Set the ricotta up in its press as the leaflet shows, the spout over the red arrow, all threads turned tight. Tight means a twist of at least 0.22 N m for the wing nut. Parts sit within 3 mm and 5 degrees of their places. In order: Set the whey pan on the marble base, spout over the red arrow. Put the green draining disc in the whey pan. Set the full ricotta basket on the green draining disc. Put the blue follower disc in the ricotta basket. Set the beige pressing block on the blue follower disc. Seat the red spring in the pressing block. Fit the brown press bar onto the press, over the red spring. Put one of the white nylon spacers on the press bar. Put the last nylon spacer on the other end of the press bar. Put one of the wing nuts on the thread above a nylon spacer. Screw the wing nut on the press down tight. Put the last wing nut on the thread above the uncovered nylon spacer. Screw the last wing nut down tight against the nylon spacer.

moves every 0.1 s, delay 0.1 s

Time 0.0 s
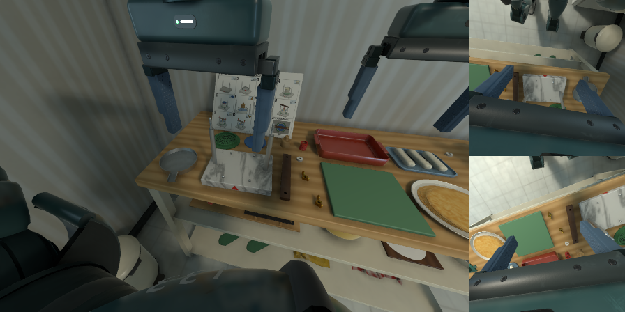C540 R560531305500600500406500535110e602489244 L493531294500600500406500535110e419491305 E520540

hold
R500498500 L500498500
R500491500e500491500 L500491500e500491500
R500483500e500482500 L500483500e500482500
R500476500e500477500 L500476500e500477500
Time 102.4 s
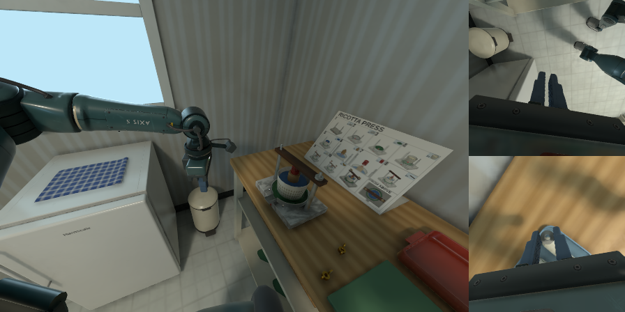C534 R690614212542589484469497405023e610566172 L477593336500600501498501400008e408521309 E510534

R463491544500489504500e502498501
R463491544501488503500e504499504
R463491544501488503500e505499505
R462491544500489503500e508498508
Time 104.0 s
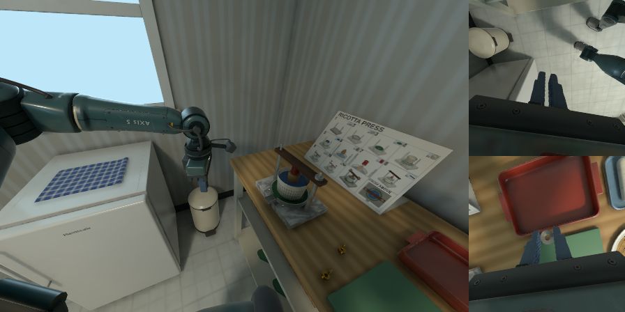C534 R629598285534593512534500406023e632549207 L477593336500600501498501400008e408521309 E510534

R463490544501488501500
R464490543502489500500
R464490542502489500500
R463490543502488500500
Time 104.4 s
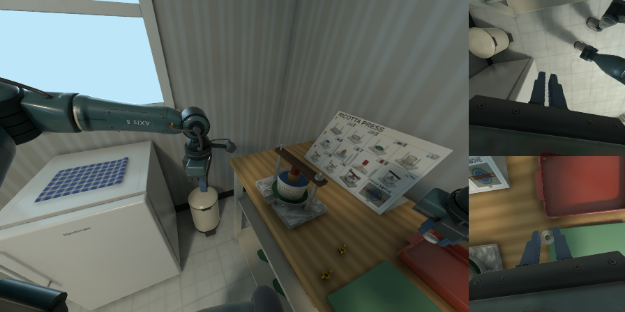C534 R614594304531593519549501413023e633537228 L477593336500600501498501400008e408521309 E510534

R463490543502488500500e489474549
R463490543502488499500
R463489543502489499500
R463490543502489499500
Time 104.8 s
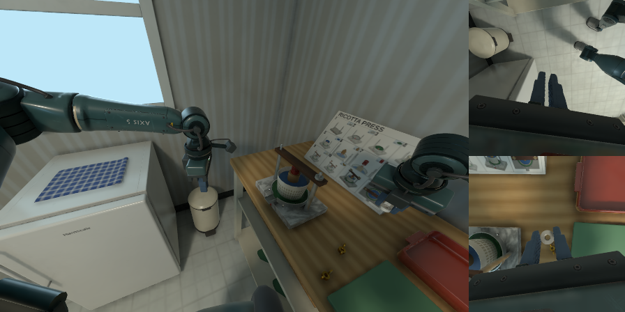C534 R599590322528592526563502422023e628528249 L477593336500600501498501400008e408521309 E510534

R463489544502489499500
R463489543502488499500
R463489543502488499500e472488538
R464490543502489498500
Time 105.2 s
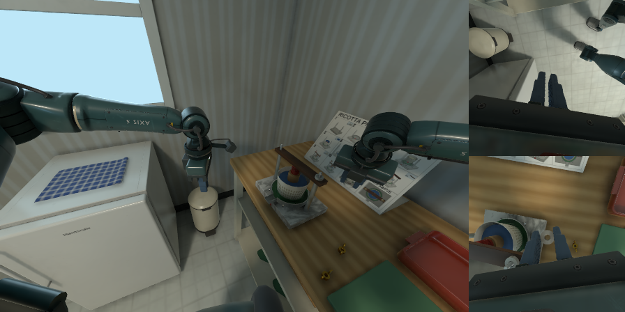C534 R583586340525591532575503434023e617523266 L477593336500600501498501400008e408521309 E510534

R464489543503489498500
R463489543503489498500
R463490543503489498500
R463490543503489498500
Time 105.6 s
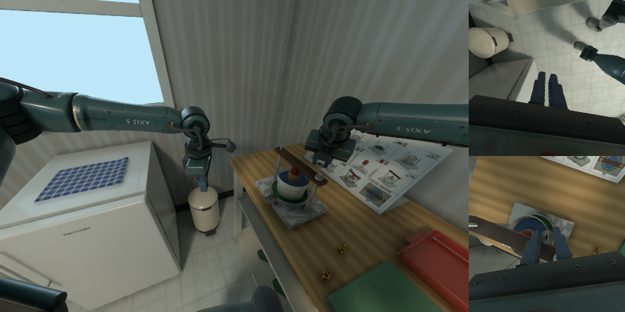C534 R568581359522589539584502446023e603521280 L477593336500600501498501400008e408521309 E510534

R463490543503489497500
R465489542503489497500
R470491536503491498500
R477493528502493498500
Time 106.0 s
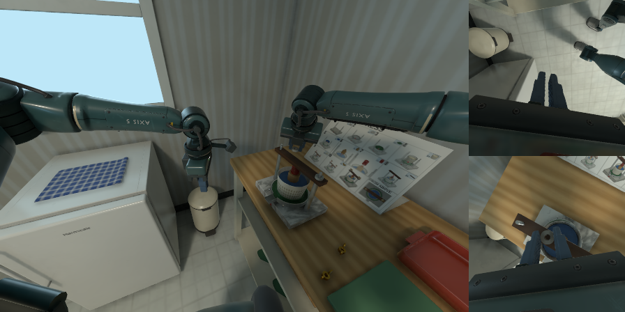C534 R554577376519587545591501460023e588522291 L477593336500600501498501400008e408521308 E510534

R488496515
R496498505
R501500501501500500500
R501500500
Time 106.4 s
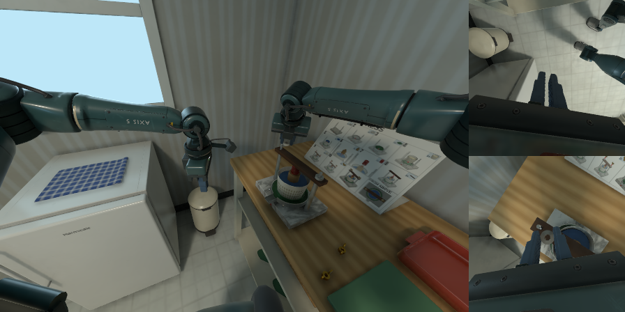C534 R550576380519587546593500463023e583523293 L477593336500600501498501400008e408521309 E510534

hold
hold
hold
R498500508
R496501516
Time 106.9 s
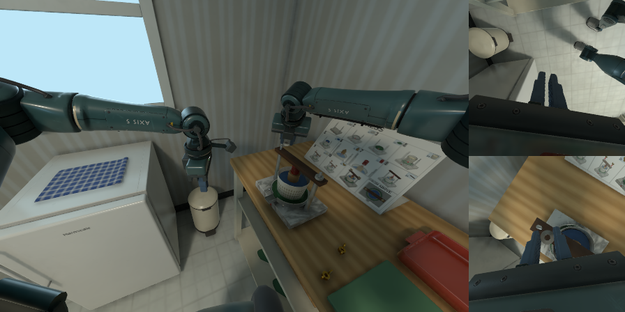C534 R550576381519587547593500463023e582523294 L477593336500600501498501400008e408521309 E510534

R495503517
R497505513
R499505508
R500506503
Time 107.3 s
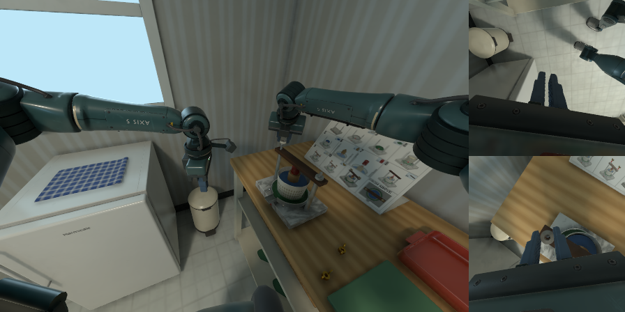C534 R549578387519587546593500462023e576526296 L477593336500600500498500400008e408521309 E510534

R500506501
R500506500
R500505500
R500505500
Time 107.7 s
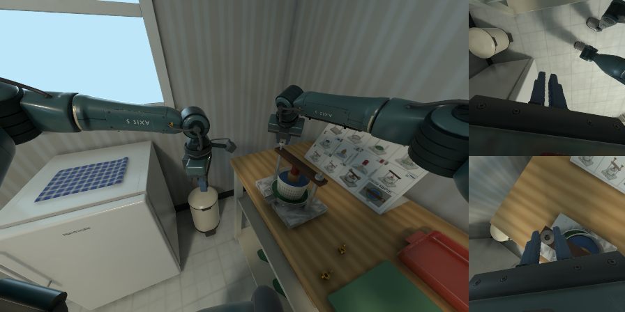C534 R549580387519586547593500463023e576527297 L477593336500600500498500400008e408521309 E510534

R500503500
hold
hold
R500506500
R500512500
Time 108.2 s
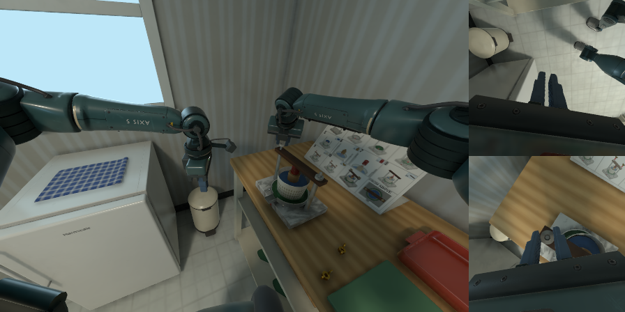C534 R549581387519586547593500463023e577528297 L477593336500600500498500400008e408521309 E510534

R500514500
R500510500
R500505500
hold
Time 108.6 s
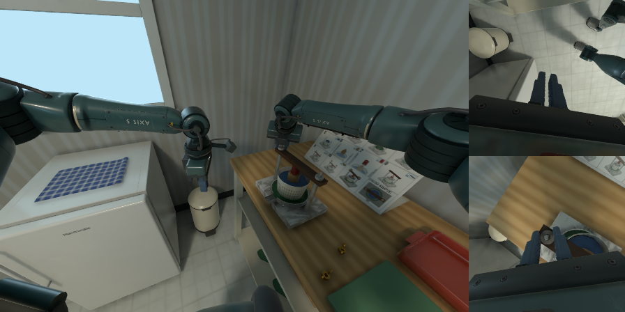C534 R549586387519586547593500463023e577530297 L477593336500600500498500400008e408521309 E510534

hold
R500501500
R500500500500500500511
hold
hold
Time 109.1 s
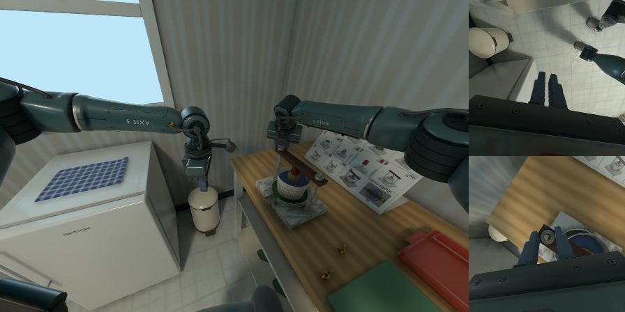C534 R549586387519586547593500463034e577530297 L477593336500600500498500400008e408521309 E510534

hold
hold
hold
R500489500e498491499 L505499496500500500530
R500478498 L510497492
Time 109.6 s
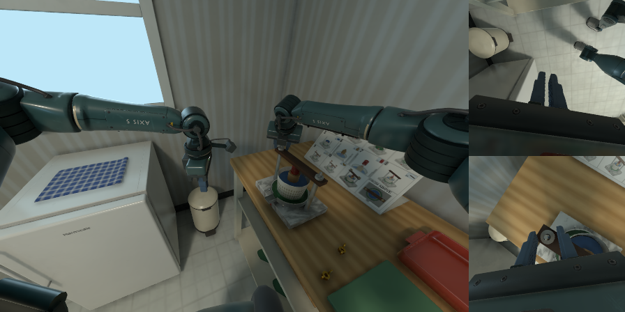C534 R549586387519586547593500463034e577529297 L477593336500600500498500400008e409521309 E510534

R501470491 L512496490
R501470482 L511497491
R502475477 L507498495
R502484476
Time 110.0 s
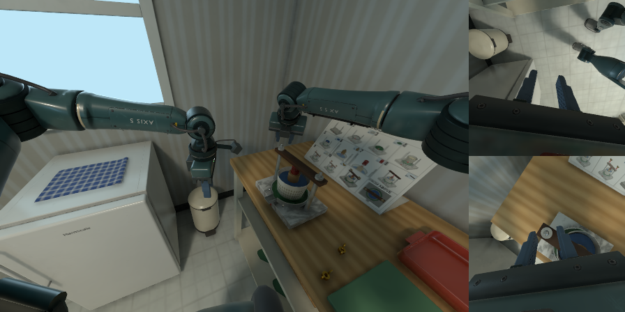C534 R549574382519586547593500463034e581521293 L482591332500600500498500400038e411520310 E510534

R501493485 L500500500
R500498495
hold
R500500500
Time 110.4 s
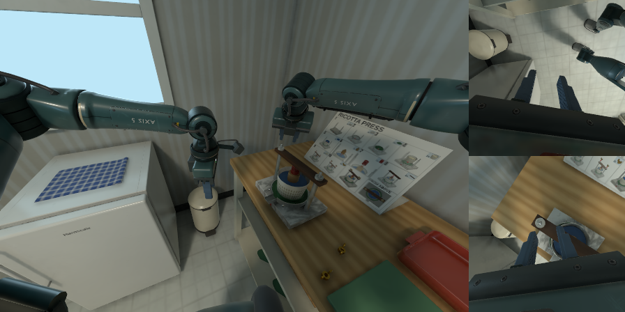C534 R550571377519586547593500463034e584519291 L482591332500600500498500400038e411520310 E510534

hold
B500500494
B500499484
B499499471
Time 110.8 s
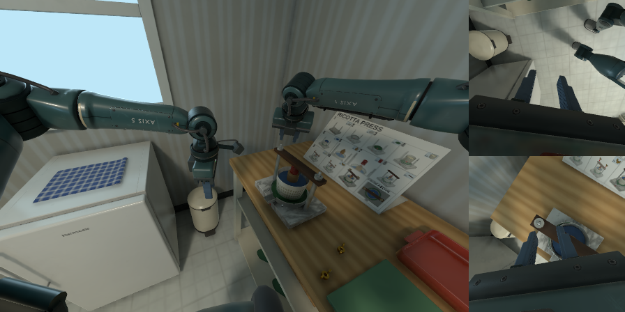C534 R550571377519586547593500463034e585519291 L482591332500600500498500400038e412520310 E510534

B499499460
B499499449
B500499440
B499499433
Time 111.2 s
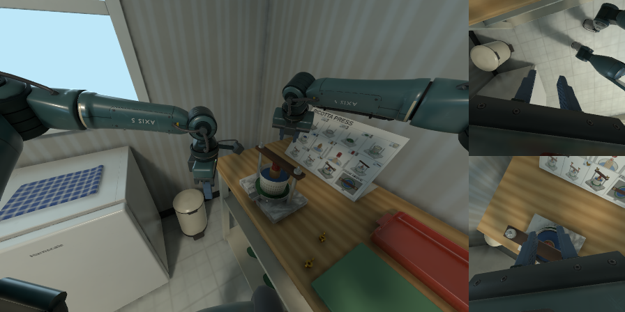C534 R550571377519586547593500463034e585519291 L482591332500600500498500400038e411520310 E510534

B499498427
B499498423
B499498420
B499498419
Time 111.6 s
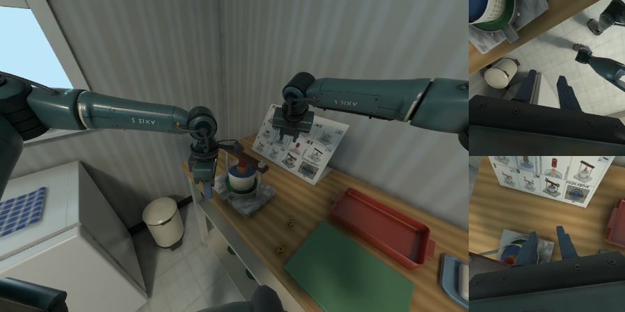C534 R550571377519586547593500463034e584519291 L482591332500600500498500400038e411520310 E510534

B499498420
B499498423
B499499427
B499499434
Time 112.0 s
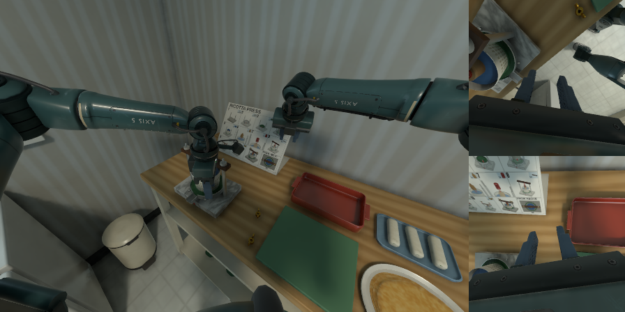C534 R549571377518586547593500463034e584519291 L482591332500600500498500400038e411520310 E510534

B500499442
B500499452
B500499463
B499499474
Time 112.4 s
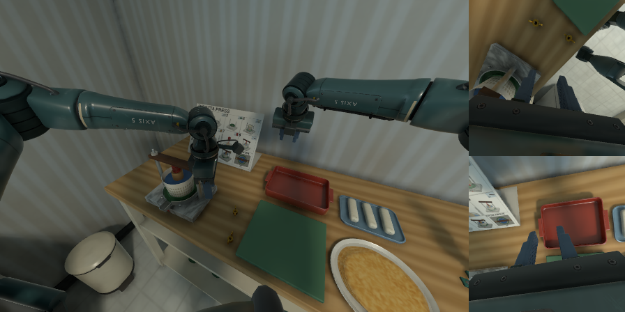C534 R549571377518586547593500463034e584519291 L482591332500600500498500400038e411520310 E510534

B500499486
hold
hold
hold
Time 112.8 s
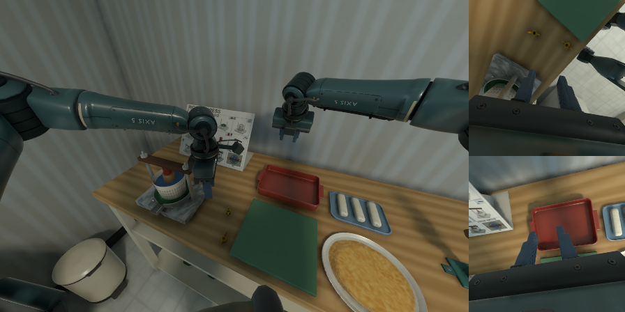C534 R549571377519586547593500463034e584519291 L482591332500600500498500400038e411520310 E510534

hold
hold
hold
hold
L502506503500509500500
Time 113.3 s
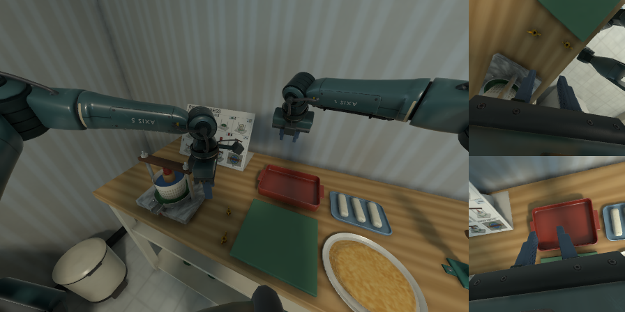C534 R549571377519586547593500463034e584519291 L482591332500600500498500400038e411520310 E510534

L505512507500519500500
L508518510500528500500
L509521511500533500500
L510522511500535501500
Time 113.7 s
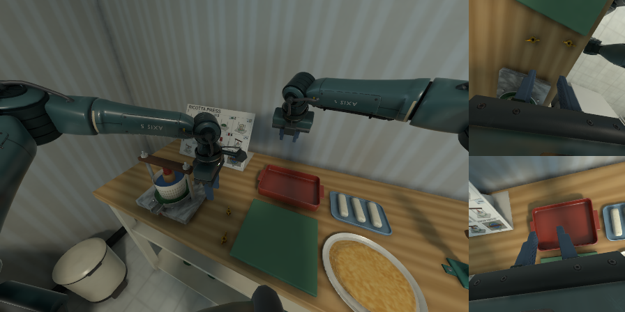C534 R549571377519586547593500463034e584519291 L485598336500600500463500407038e415525313 E510534

L510522512500535501500e515513509
L510522512500535500500e514512508
L509522512500535500500e513513507
L509522512500535500500e514514507
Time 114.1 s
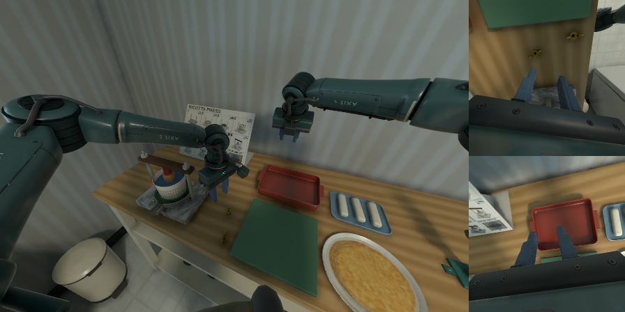C534 R549571377519586547593500463034e584519291 L489608340500600500422500437038e420531316 E510534

L509522512500535500500
L509522512500534500500
L509521511500533500500
L508518509500529500500
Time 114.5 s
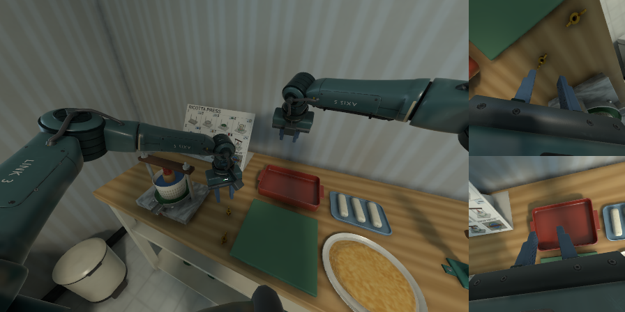C534 R549571377519586547593500463034e584519291 L493617345500600500402500481038e426537319 E510534

L506514508500523500500
L503508504500513500500
hold
hold
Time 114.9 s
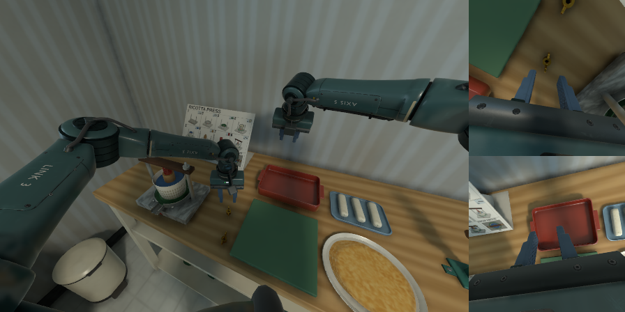C534 R549571377519586547593500463034e584519291 L494621347500600500400500503038e429540319 E510534

hold
hold
L501509497
L502519493500499500500
L502522493500498500500
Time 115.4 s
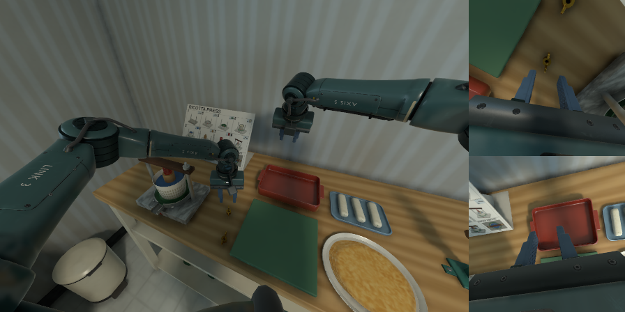C534 R549571377519586547593500463034e584519291 L495623346500600500400500502038e429542320 E510534

L501519496
L501516498
L500516499
L500515501
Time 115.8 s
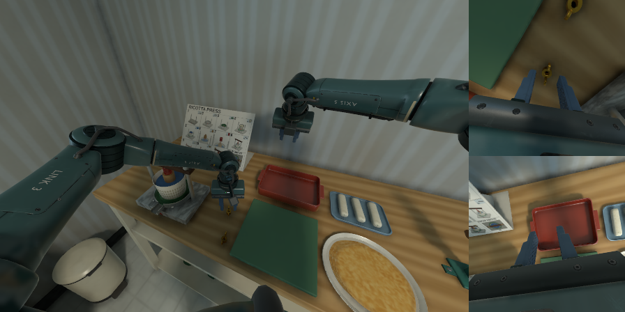C534 R549571377519586547593500463034e584519291 L495631344500600500400500501038e430546320 E510534

L499514501
L500509500
hold
hold
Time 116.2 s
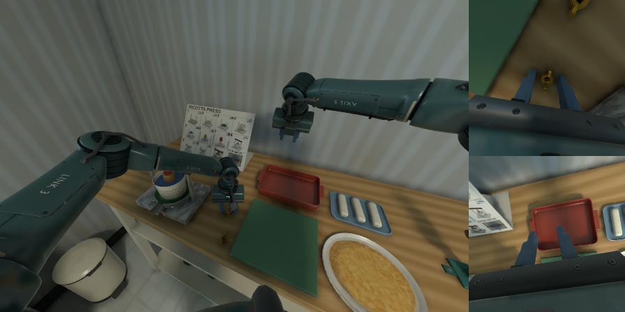C534 R549571377519586547593500463034e584519291 L495636344500600500400500501038e431548320 E510534

hold
L500499500500500500462
hold
L500500500
hold
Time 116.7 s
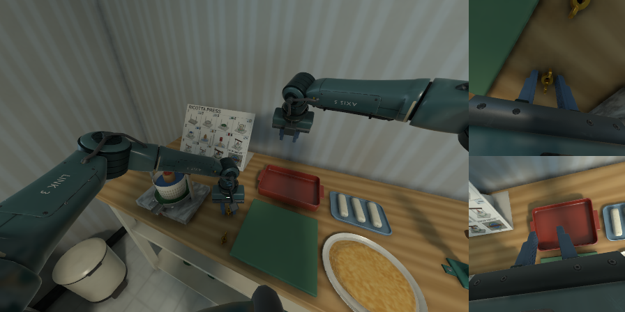C534 R549571377519586547593500463034e584519291 L495636344500600500400500501022e431548320 E510534

hold
hold
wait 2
L500491500
L500479500e497485500
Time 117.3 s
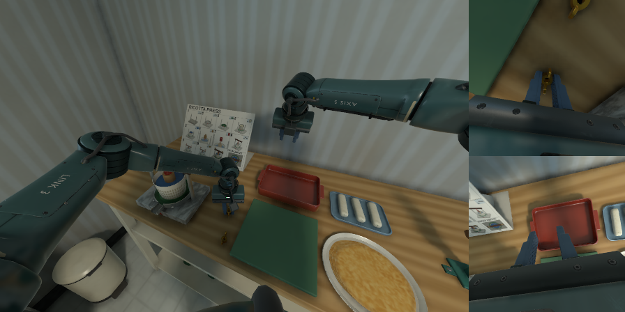C534 R549571377519586547593500463034e584519291 L495635344500600500400500501018e431548320 E510534

L499464500
L495456499
L484453499500496500500
L472454499500493500500
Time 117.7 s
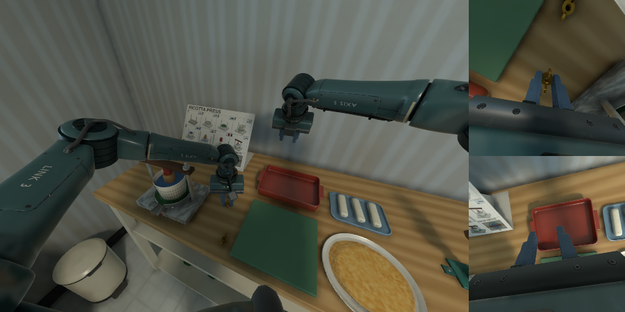C534 R549571377519586547593500463034e584519291 L492618344500600500400500499018e425538318 E510534

L462460498499490500500
L456467497499490500500
L451472497500489500500
L450474498500489500500e459488475
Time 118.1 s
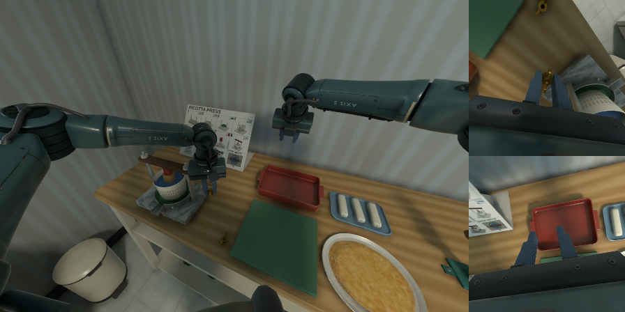C534 R549571377519586547593500463034e584519291 L474603344501600500401501484018e408531311 E510534

L450474499499489500500e463490474
L450474501499490501500e466492473
L451474506499490501500
L452474512500490500500
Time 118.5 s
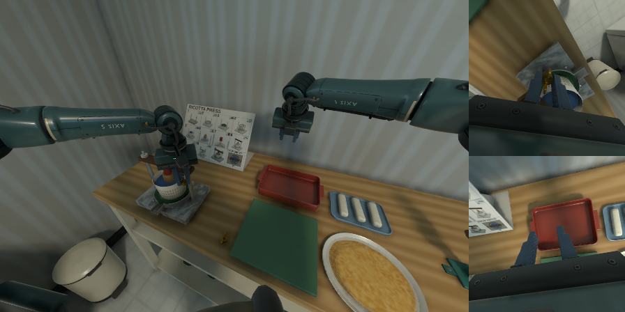C534 R549571377519586547593500463034e584519291 L453592345500600500405500469018e393527300 E510534

L454473518500489500500
L455474523500489500500
L459474528500490501500
L461474531500490501500
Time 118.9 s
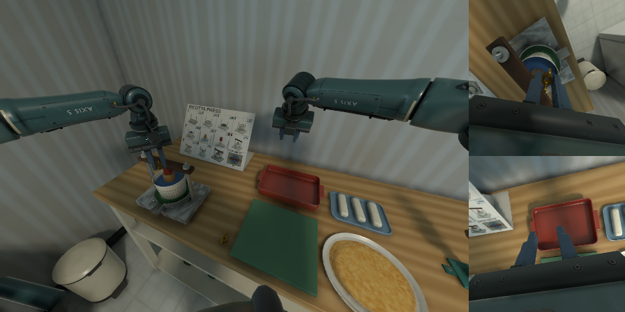C534 R549571377519586547593500463034e585519291 L435581354501600500411500455018e388527295 E510534

L462474533500489500500e508490505
L461476534501489500500
L460483535501490501500
L463493533501491501500
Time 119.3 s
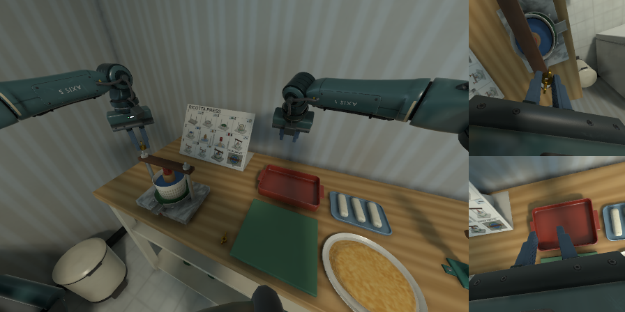C534 R549571377519586547593500463034e584519291 L418571369501600500419500442018e392524298 E510534

L475511523
L489524511
L497520504
L499507501500500500500
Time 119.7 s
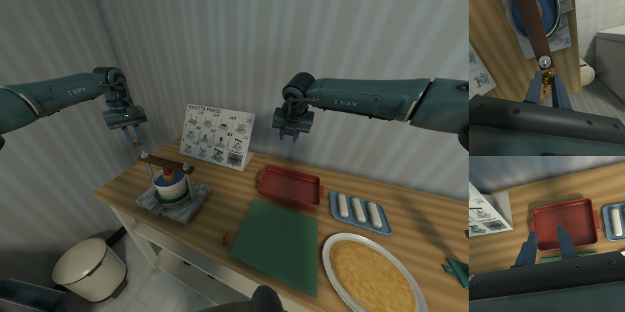C534 R549571377519586547593500463034e585519291 L412577375500600500421500438018e395527301 E510534

hold
L501500500
hold
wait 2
L506501497
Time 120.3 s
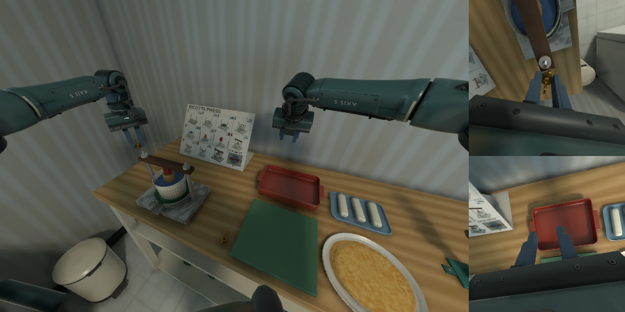C534 R549571377519586547593500463034e584519291 L412578375500600500421500438018e395527301 E510534

L512503495
L510505496
L504506498
L501507499
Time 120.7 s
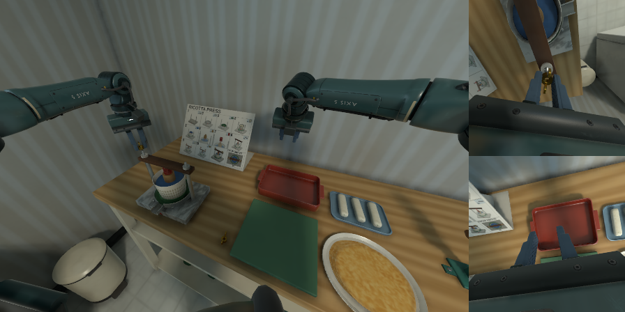C534 R549571377519586547593500463034e584519291 L415579373500600500421500438018e394528301 E510534

L500506500
L500506500
L500505500
hold
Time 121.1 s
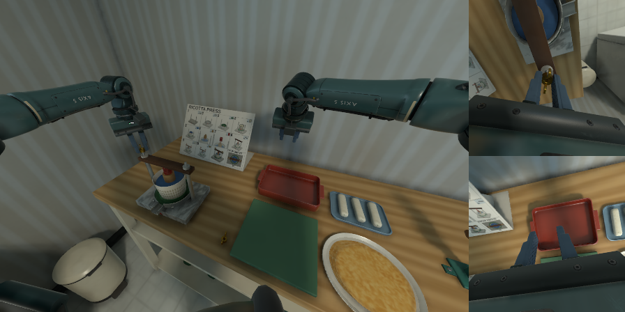C534 R549571377519586547593500463034e584519291 L415582373500600500421500438018e394528301 E510534

L500501500
hold
hold
L500504500
L500507500
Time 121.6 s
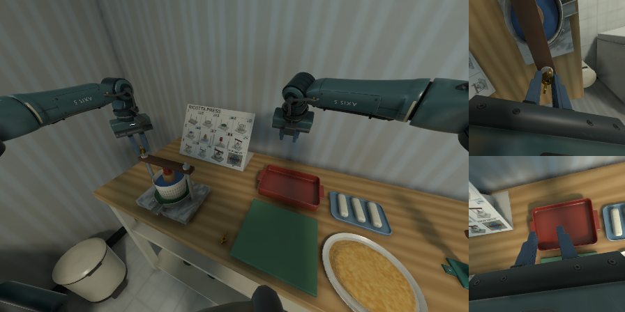C534 R549571377519586547593500463034e584519291 L415582373500600500421500438018e394529301 E510534

hold
hold
hold
hold
L500500500500500500532
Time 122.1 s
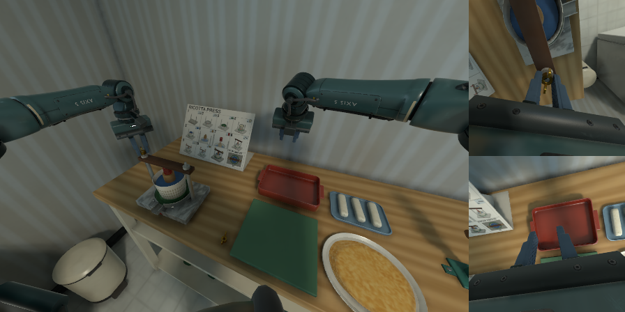C534 R549571377519586547593500463034e584519291 L415584373500600500421500438018e394529301 E510534

hold
hold
hold
hold
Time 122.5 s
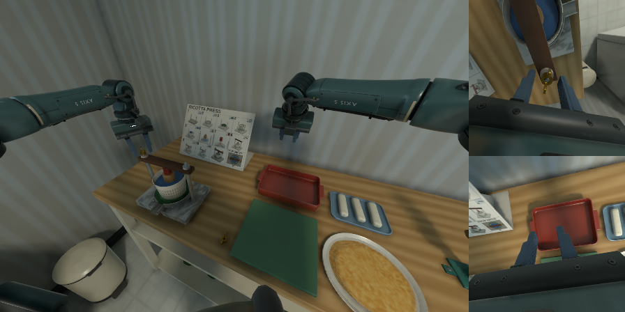C534 R549571377519586547593500463034e584519291 L415584373500600500421500438049e394529301 E510534

hold
L501499501
L505494504
L508489508500498500500
L502491514500491500500
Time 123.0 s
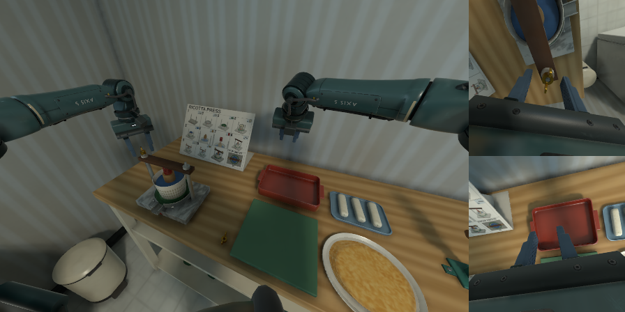C534 R550571377519586547593500463034e585519291 L416582374500600500422500438050e396528302 E510534

L493497518500483500500
L493500520500478500500
L500500520500477500500
L509500514500478500500
